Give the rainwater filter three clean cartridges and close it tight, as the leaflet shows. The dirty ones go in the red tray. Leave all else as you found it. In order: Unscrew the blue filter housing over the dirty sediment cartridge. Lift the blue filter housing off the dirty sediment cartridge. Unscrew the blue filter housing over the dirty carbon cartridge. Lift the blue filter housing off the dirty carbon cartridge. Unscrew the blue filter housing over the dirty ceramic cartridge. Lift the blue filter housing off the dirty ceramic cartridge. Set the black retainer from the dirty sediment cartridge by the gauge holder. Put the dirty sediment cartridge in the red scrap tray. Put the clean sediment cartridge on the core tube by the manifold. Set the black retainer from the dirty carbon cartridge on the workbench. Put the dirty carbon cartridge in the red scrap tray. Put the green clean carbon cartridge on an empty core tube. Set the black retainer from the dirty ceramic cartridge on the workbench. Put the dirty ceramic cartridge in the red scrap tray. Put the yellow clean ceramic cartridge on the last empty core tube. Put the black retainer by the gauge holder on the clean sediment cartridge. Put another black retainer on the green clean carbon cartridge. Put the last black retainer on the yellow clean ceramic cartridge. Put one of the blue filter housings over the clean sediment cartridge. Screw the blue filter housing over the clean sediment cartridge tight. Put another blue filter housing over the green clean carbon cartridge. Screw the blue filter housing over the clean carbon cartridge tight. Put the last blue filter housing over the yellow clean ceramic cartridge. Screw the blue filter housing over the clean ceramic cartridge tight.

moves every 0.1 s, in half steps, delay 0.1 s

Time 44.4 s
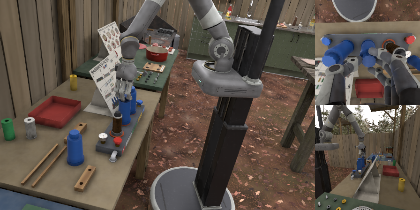C529 R477649544500600500504500400035t500474675i530511674m500532679r470512674e530500569

R497500494500394500500
R499500494500394500500
R499500494502394500500
R501500494502396500500
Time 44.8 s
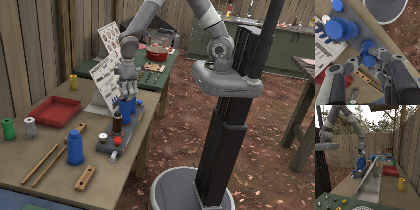C529 R476649543500600499568500427035t500475675i530511674m500532679r470512674e528503577

R502500496502402500500
R504500496500440500500
R504500498500480500500
hold
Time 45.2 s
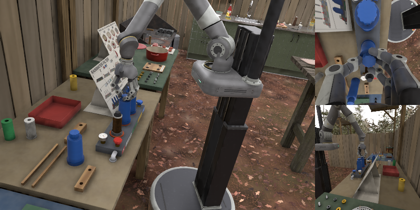C529 R476649543500600500597500475035t500475675i530511674m500532679r470512674e527505582

hold
Rt500517494m500480495
Rt500506498m500493499
Rt500499500i500501500m500501500r500501500
R504500498500506502500t500498500i500502500m500502500r500502500
R504500500500544502500t500497500i500504500m500503500r500504500
